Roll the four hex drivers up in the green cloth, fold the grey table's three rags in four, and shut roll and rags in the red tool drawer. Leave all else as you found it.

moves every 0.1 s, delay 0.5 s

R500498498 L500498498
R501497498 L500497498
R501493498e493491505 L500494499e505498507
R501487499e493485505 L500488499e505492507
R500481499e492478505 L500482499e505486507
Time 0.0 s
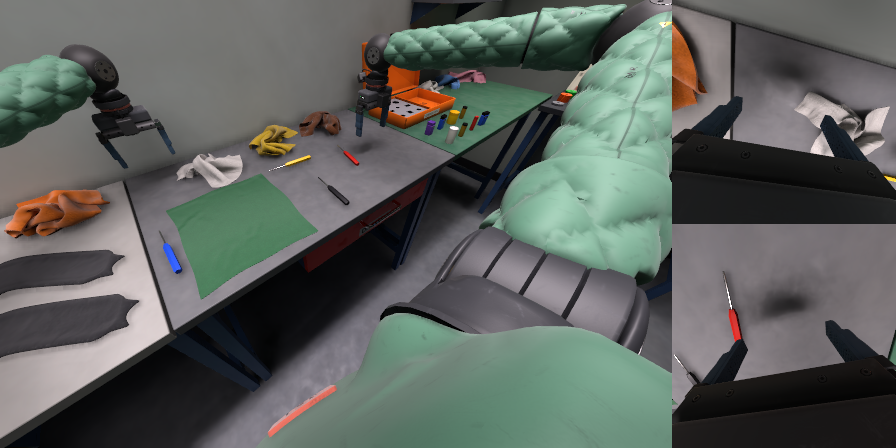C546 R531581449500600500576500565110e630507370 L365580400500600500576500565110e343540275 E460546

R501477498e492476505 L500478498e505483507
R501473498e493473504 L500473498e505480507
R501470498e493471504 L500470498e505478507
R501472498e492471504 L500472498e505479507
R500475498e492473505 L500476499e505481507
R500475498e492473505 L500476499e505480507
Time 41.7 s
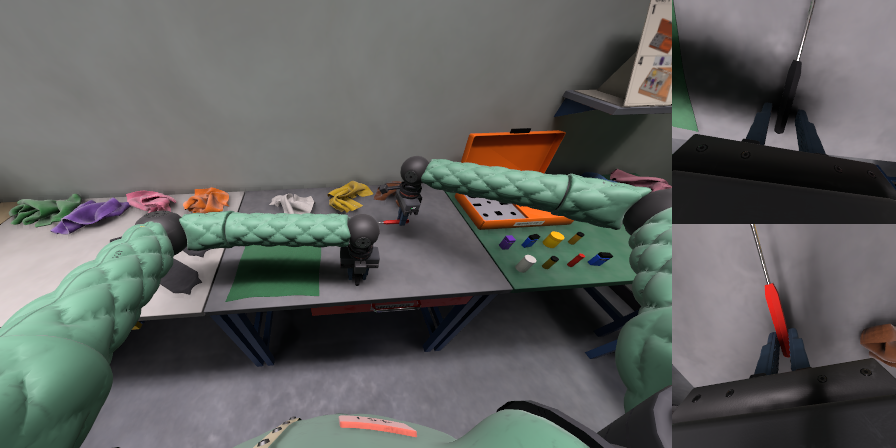C544 R561641404500600500492500600015e660566328 L517654353500600500600500500034e391596346 E495544

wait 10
L499494499
L499489499
L498480500e500488505
L496475501500501500500
L493479502500506500500
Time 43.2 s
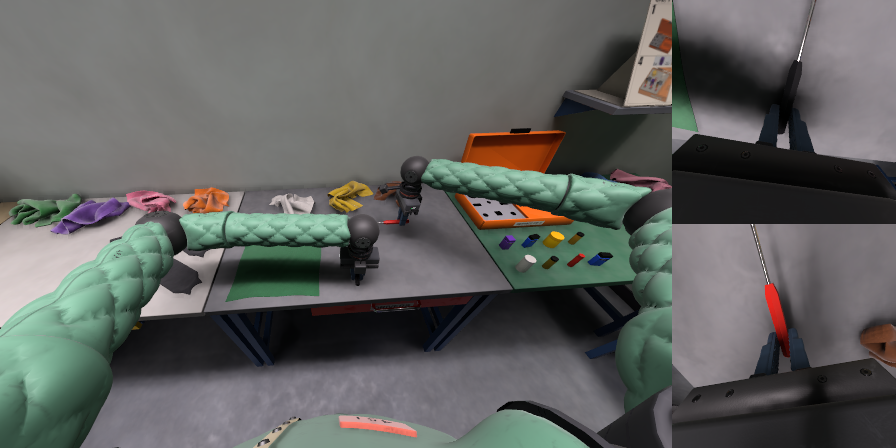C544 R561641404500600500492500600015e660566328 L517654353500600500600500500015e391596346 E495544

L490489503500511500500
L484496506500516500500
L479498509500518500500
L472499511500519500500
L468499512500518500500
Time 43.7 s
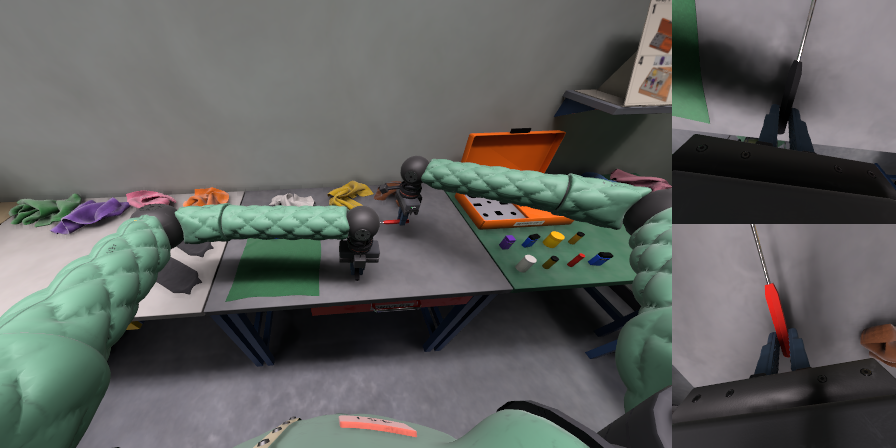C544 R561641404500600500492500600015e660566328 L515645353500600500600500497015e390590348 E495544

L463499514500519500500
L461498514501519500500e469485487
L458498515501519500500e467484485
L455498517500519500500e466485483
L453499517500518500500e467488481
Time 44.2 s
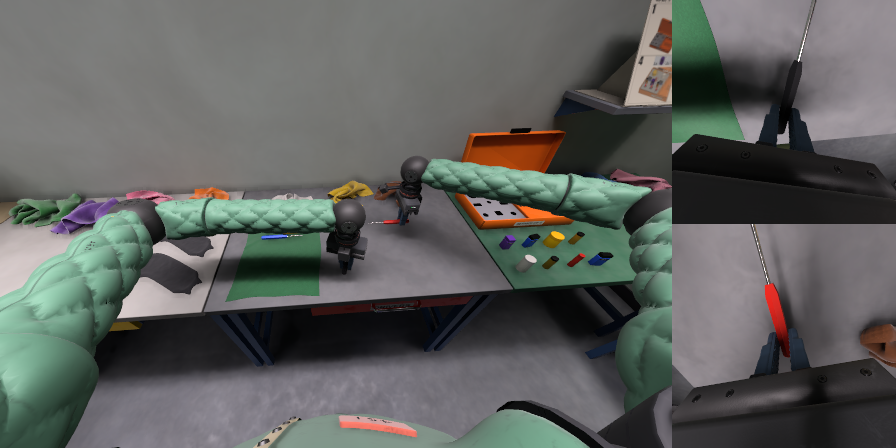C544 R561641404500600500492500600015e660566328 L504645358500600500594500466015e379585345 E495544

L453498518500518500500e468488480
L451499518500519501500e469488479
L452499517500519501500e472488480
L455499516500519500500
L455498517500519500500
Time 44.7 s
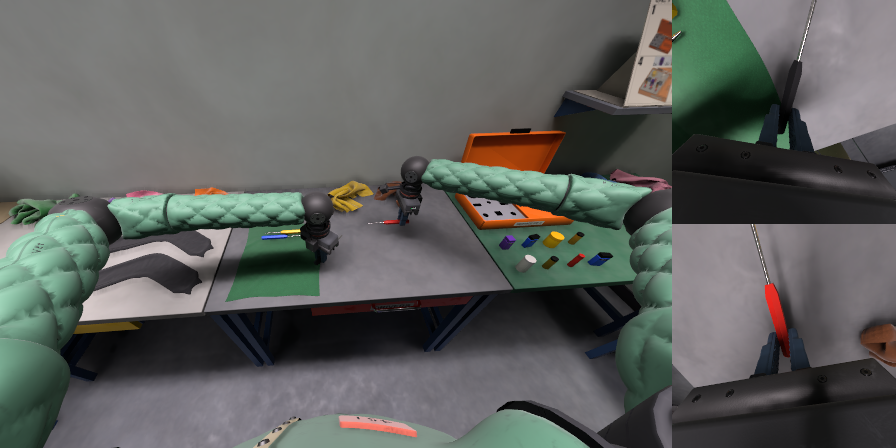C544 R561640404500600500492500600015e660566328 L483645367501600500578499437015e361577336 E495544

L459498515500518500500
L460499514501519500500
L465499512501519500500
L469499511500519500500e489492490
L475498509500519500500
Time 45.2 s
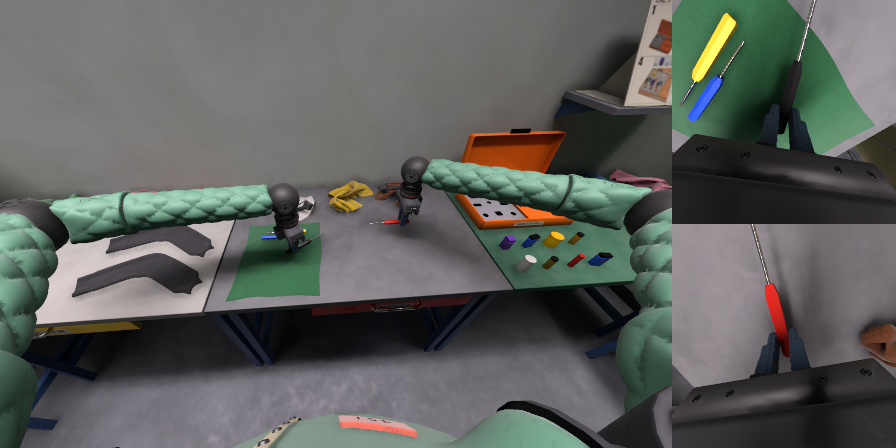C544 R561641404500600500492500600015e661566328 L460645376500600499552499415015e346571325 E495544

L480499507500518500500
L486504504500513501500
L489509503500507501500
L494515501
L495518501
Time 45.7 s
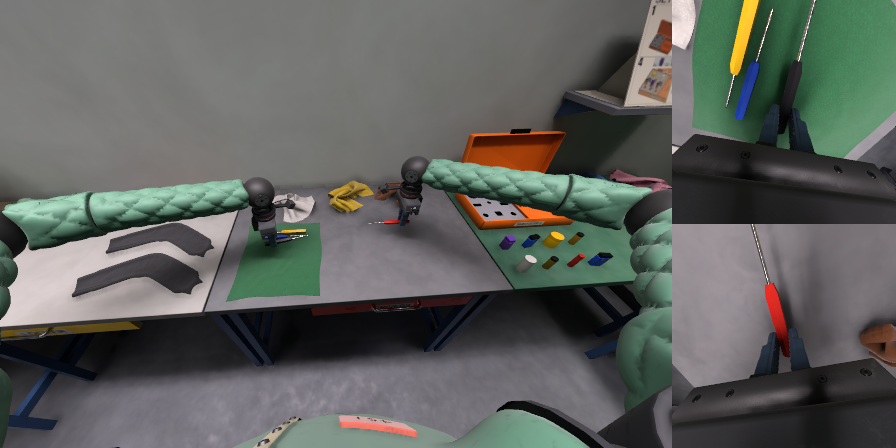C544 R561641404500600500492500600015e661566328 L443645383500600500521500402015e338566317 E495544

L498514500501500499500
L499508500
R500498499
L499500499500500500510
L500499499500500500505
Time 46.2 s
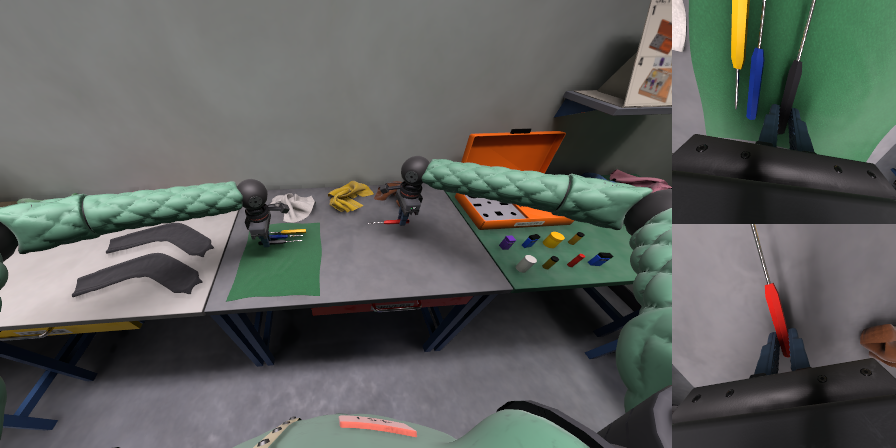C544 R561641404500600500492500600015e661566328 L438651385499600499509499400015e337568315 E495544

hold
hold
L499498499
hold
hold
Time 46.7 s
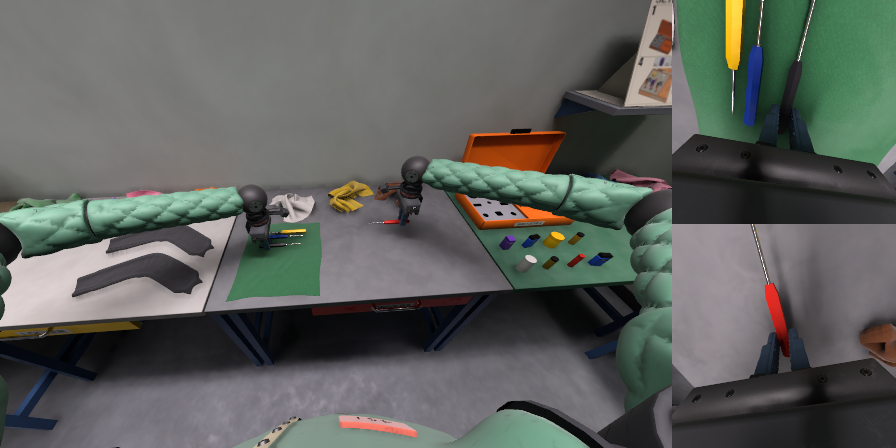C544 R561641404500600500492500600015e661566328 L438653385500600500508500400025e336569314 E495544

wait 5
R493498498 L500495499
R485498497 L500490499
R471499496 L499483499
R459499495 L498479500500500500503e500489503
R449499493 L496480503e502491504
R444498492 L495483506500500500506e502493504
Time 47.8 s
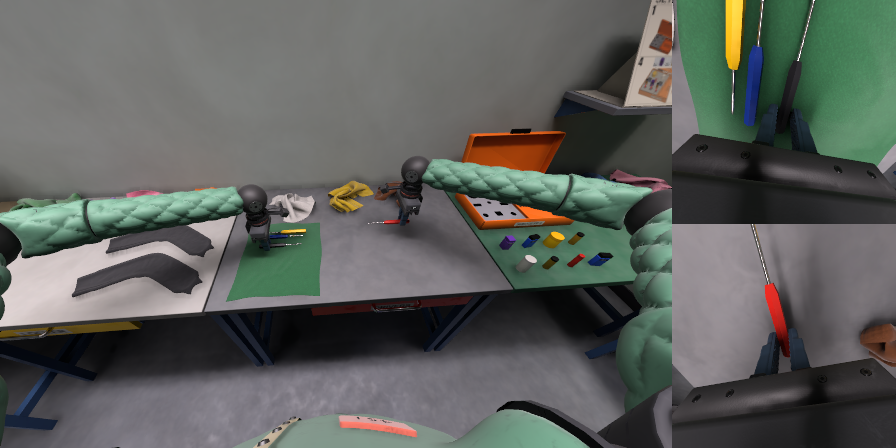C544 R561641404500600500492500600015e660566328 L438653385500600500508500400020e336569314 E495544

R444499492e461508532 L492488511
R444499493e458508532 L488489519500500500503
R448498494e460509528 L484491527
R449499493e460509526 L482493533
R452499493e460508524 L481495535
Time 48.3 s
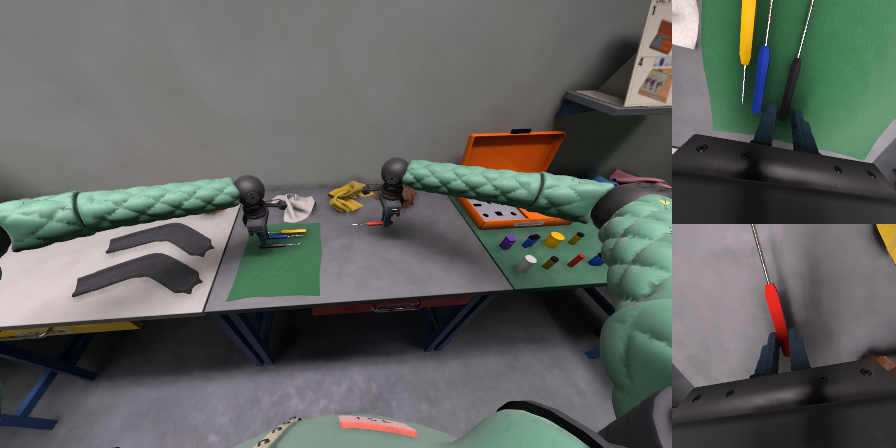C544 R540641402500600500492500600015e649569339 L437645386500600500508500400026e335565314 E495544

R454499493e460509522 L482496534500500500503
R458499494e463508519 L486497525
R460500494e463507518 L492498516
R461499494 L497498507
R463500494
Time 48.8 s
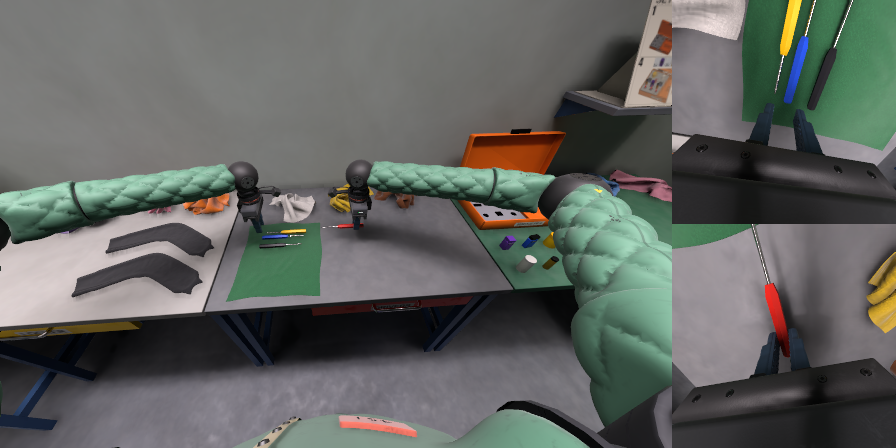C544 R513641399500600500492500600015e630572352 L429641401500600499508499400029e337562316 E495544

R467500495
R468501495
R471501496 L501498499
R473501496
R476501496
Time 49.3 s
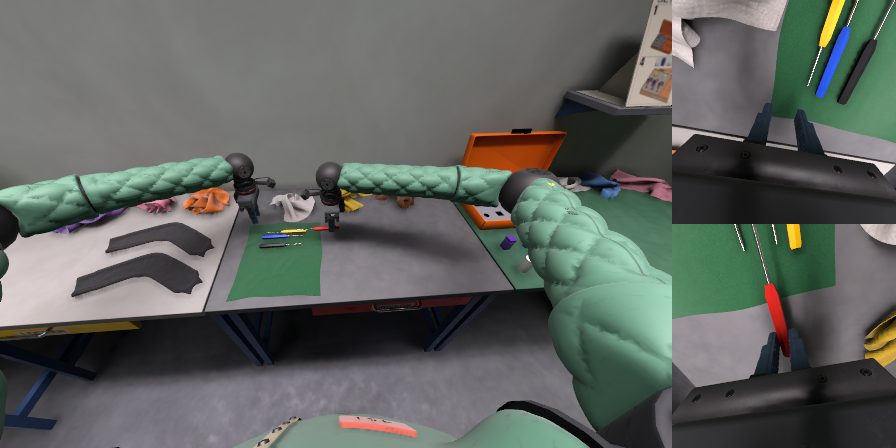C544 R493641396500600500492500600015e614575361 L425641409501600499508499400032e339562318 E495544

R478501496e475502507
R481501497e477502506
R484500497
R486502496
R488502497
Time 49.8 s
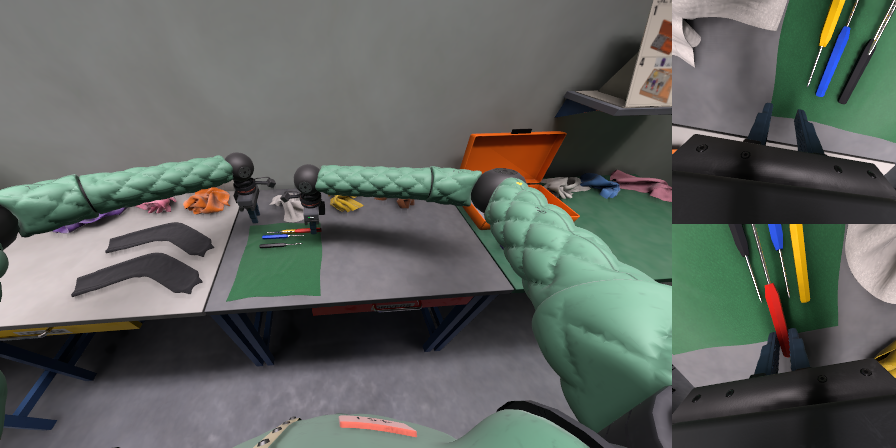C544 R478643394500600500492500600015e600577365 L425641409501600499508499400032e339562318 E495544

R491503497
R493505498
R494509498
R495513498
R497514498
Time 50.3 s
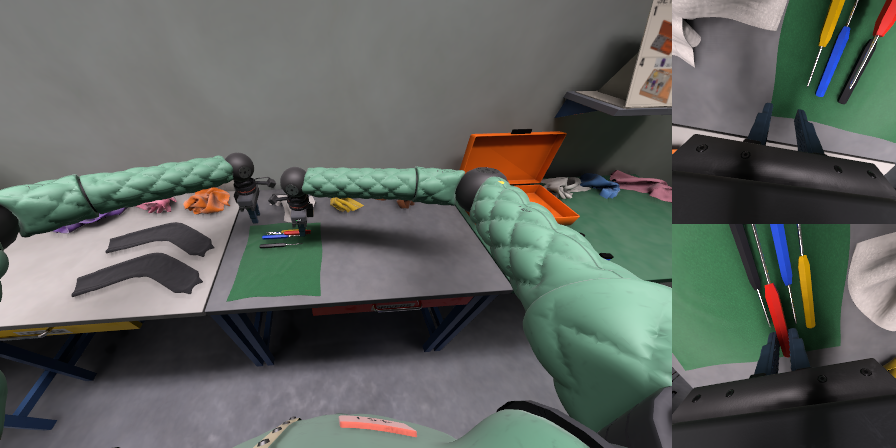C544 R469644393500600500492500600015e592578367 L425641409501600499508499400032e339562318 E495544

R498513499
R500509499
R501505499
R501501499
R501499499500500500510
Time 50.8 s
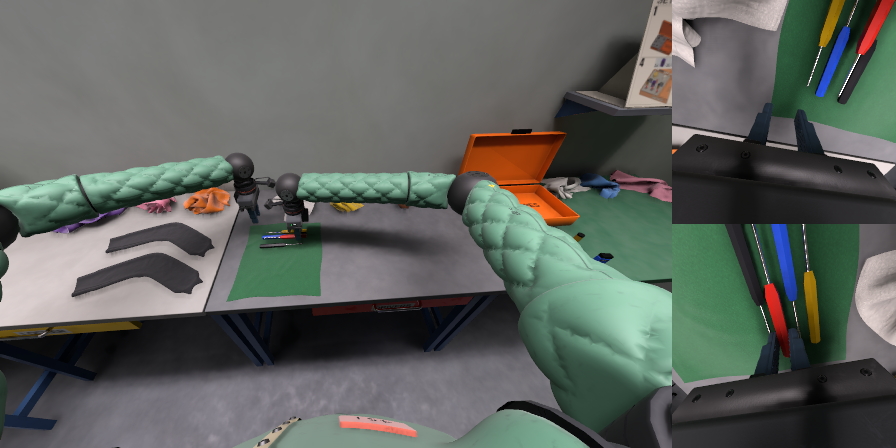C544 R466650392500600499492501600015e589582367 L425641409501600499508499400032e339562318 E495544

R500499499500500500505
hold
hold
R501498499
hold
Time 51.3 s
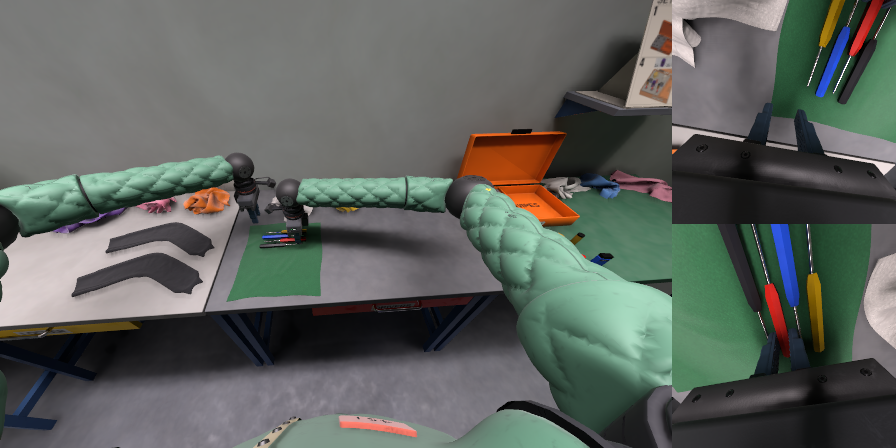C544 R465653392500600500492500600015e588583367 L425641409500600500508499400032e339562318 E495544

hold
hold
hold
hold
hold
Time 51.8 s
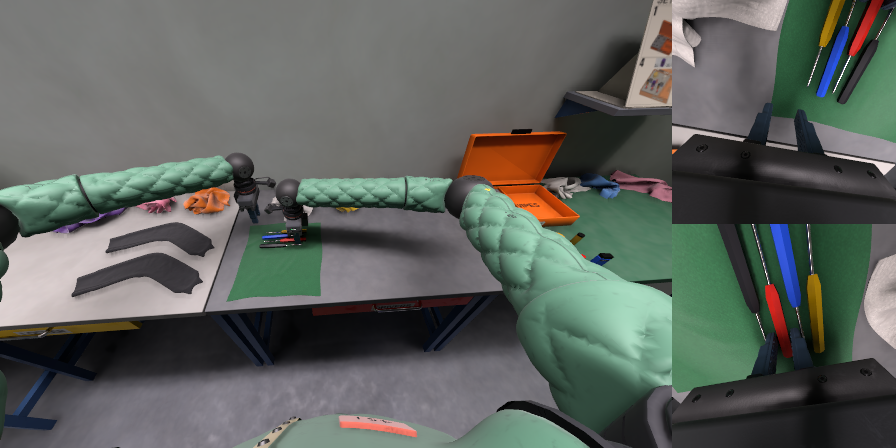C544 R465653392500600500492500600020e588583367 L425641409501600499508499400032e339562318 E495544

hold
R503498499 L503498499
hold
R502499499
hold
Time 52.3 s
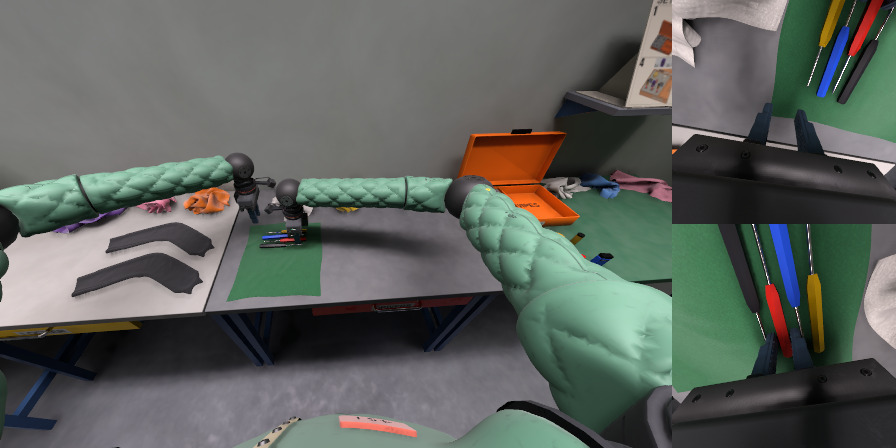C544 R465653392500600500492500600020e588583367 L425641409501600499508499400032e339562318 E495544

hold
R501495499 L501499500
R501491499 L503500500
R502485499 L504501500
R502482500500500500503 L505503501
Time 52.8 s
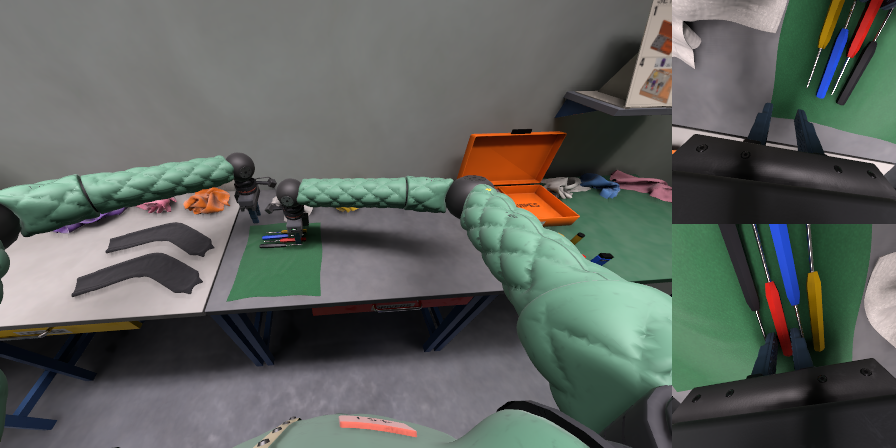C544 R466653392500600500492500600020e589583367 L426641409500600499508499400032e340562318 E495544

R503484503 L505504501
R505490509500500500506 L505505501
R509496521e497495502 L504505502
R511499533500500500504 L504505502
R513500540 L503506501
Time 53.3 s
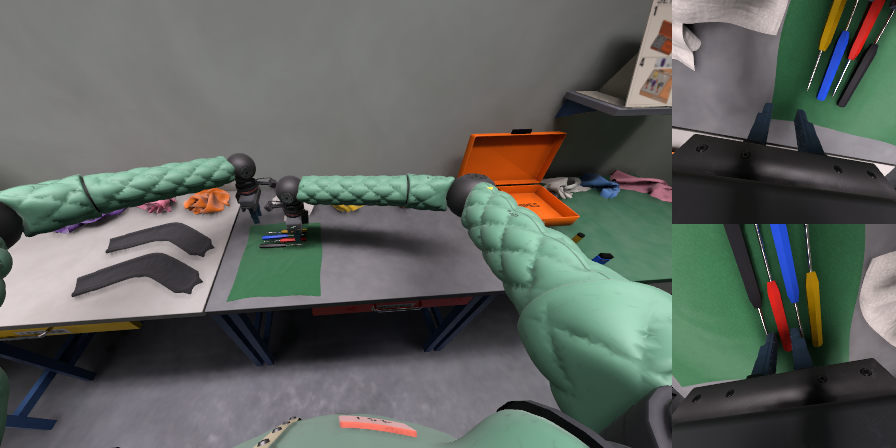C544 R466649392500600500492500600020e589581367 L427642409501600499508499400032e340562319 E495544

R512501538 L503506501
R508501526 L502506500
R504502513 L502507500
R502506505 L501509499
R501509501501500500503 L501510499
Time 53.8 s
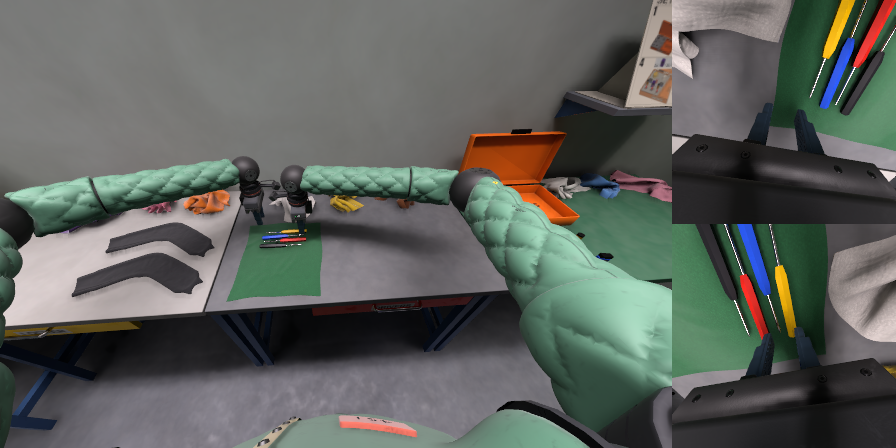C544 R470647405500600499492501600030e590578368 L428645410500600499508499400032e342564321 E495544

R501512499 L501511498
R501512499 L501511499
R501508500 L501507499
R501504499 L501503499
R501501499 L501500499
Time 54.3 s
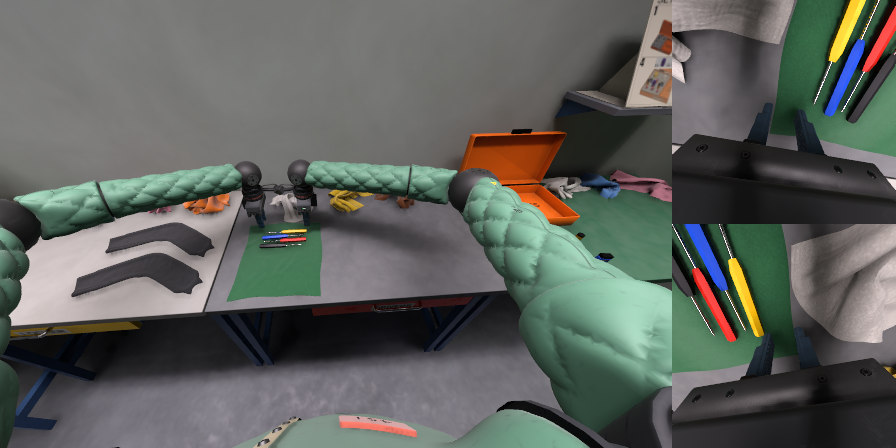C544 R472650413500600499492501600032e589579367 L429650411501600499508499400032e343567321 E495544

hold
hold
R501500498500500500494 L501499498500500500495
R501500497500500500489 L501499497500500500490
R502500496
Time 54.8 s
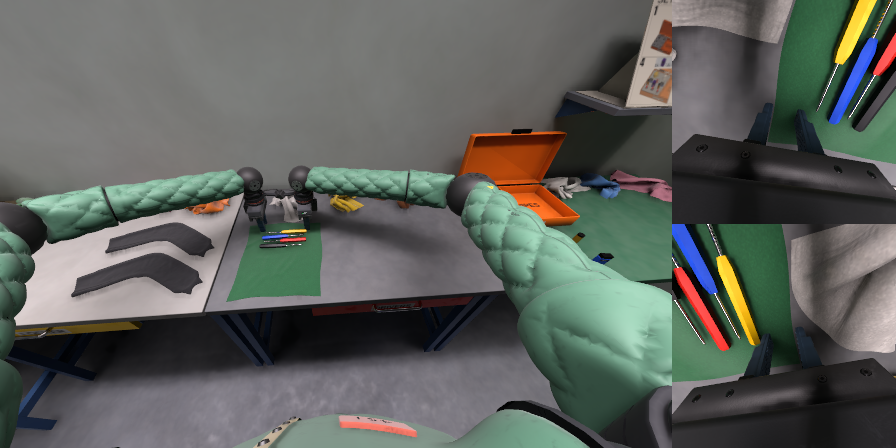C544 R472654413500600500492500600033e589582367 L429654410500600499508499400032e344569321 E495544

R502500496500500500491e496499501 L501499497501500501492
R501500497e495500501 L501499497
R501500497501500500494 L501499496500500500496
R501500496
R502500497500500500497 L501499497500500500497
R501500497 L501499496
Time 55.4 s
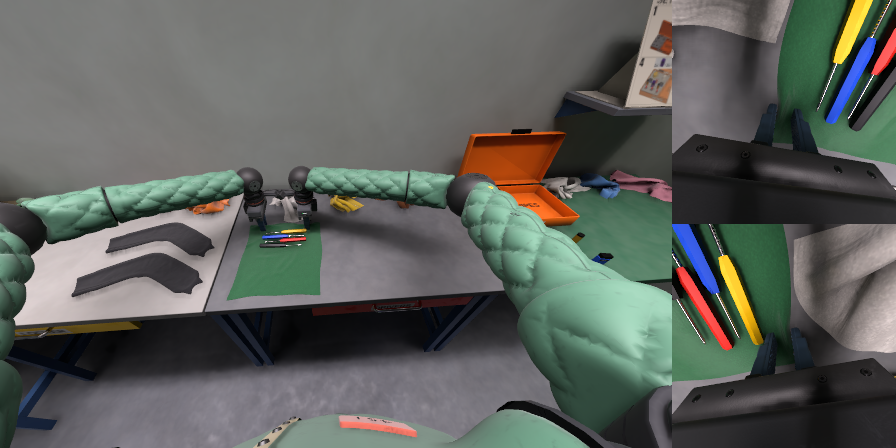C544 R472654412500600500492500600017e589581367 L429654410501600499508499400014e343569321 E495544

R501500497 L501499496500500500495
R501500496 L501499496
R501500496
L501499498
hold
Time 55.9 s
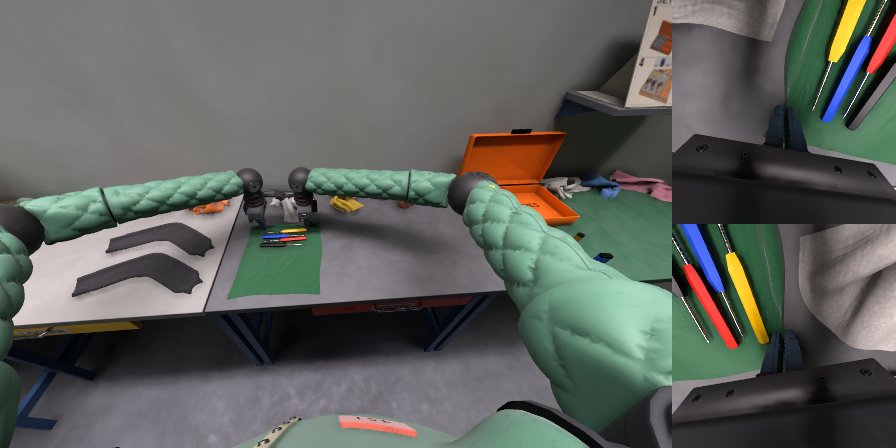C544 R472654411500600500492500600005e590581367 L429654409500600500509500400004e343569320 E495544

hold
hold
hold
hold
hold
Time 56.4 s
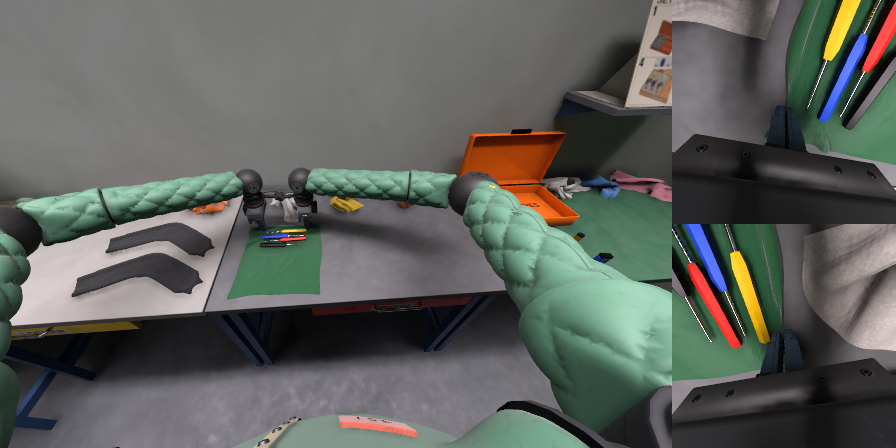C544 R472654410500600500492500600005e590581367 L429654408500600500508500400002e342569320 E495544

hold
hold
hold
hold
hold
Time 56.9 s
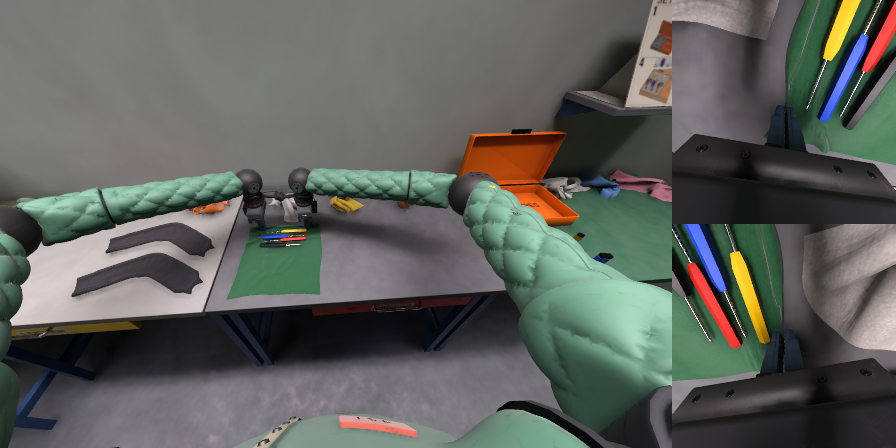C544 R472654410500600500492500600005e590581367 L429654408500600500509500400002e342569320 E495544

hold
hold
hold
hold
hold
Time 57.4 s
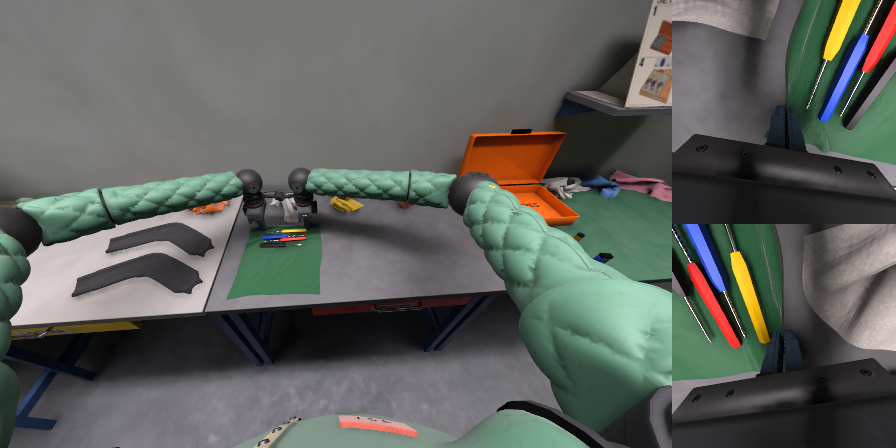C544 R472654410500600500492500600005e590581367 L429654408500600500508500400002e342569320 E495544

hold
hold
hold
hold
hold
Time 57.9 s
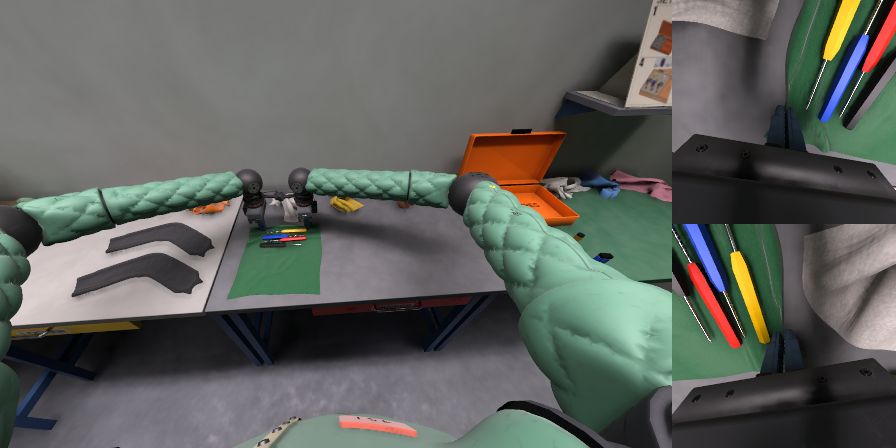C544 R472654410500600500492500600005e590581367 L429654408500600500508500400002e342569320 E495544

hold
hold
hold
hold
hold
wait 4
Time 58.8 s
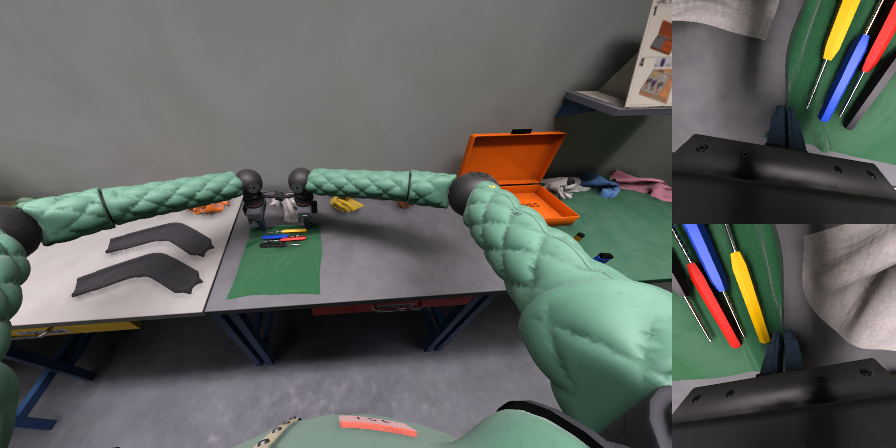C544 R472654410500600500492500600005e590581367 L429654408500600500509500400002e342569320 E495544

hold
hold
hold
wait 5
R501498498 L501498499
R501496498 L501496498
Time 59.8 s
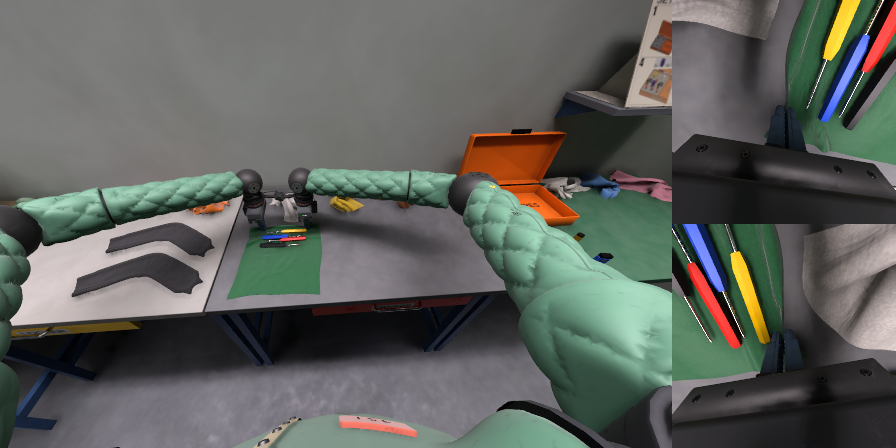C544 R472654410500600500492500600005e590581367 L429654408500600500508500400002e342569320 E495544

R501493499500500500495 L501492498
R501489499 L501489498
R501487499 L501487497e503495504
R501487499 L501486495
R501487498502500501500 L502486494502500500500
R501488496504500501500 L502489493503500501500
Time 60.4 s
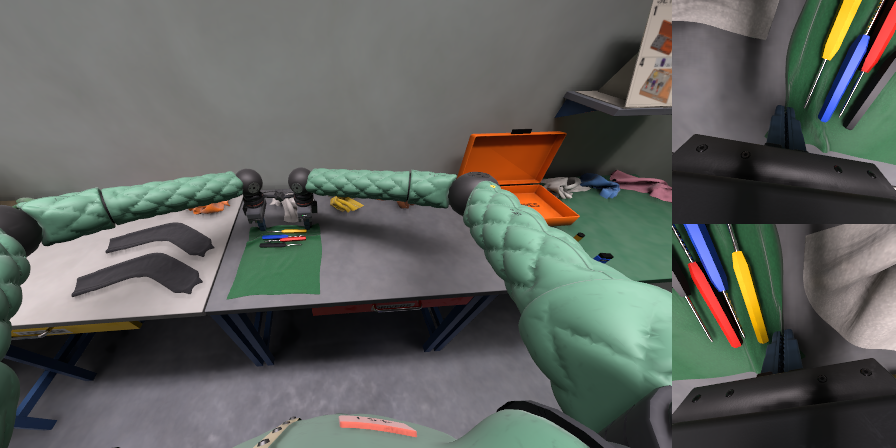C544 R472654410500600500492500600004e590581367 L429654407500600500508500400002e342568319 E495544

R501488492505500501500 L501488492505500501500
R501490490505500500500 L502489491505501500500
R502491489505500500500 L501491490505500500500
R502492489505500500500 L502492490505500501500
R502493489505500501500 L502493489505500501500
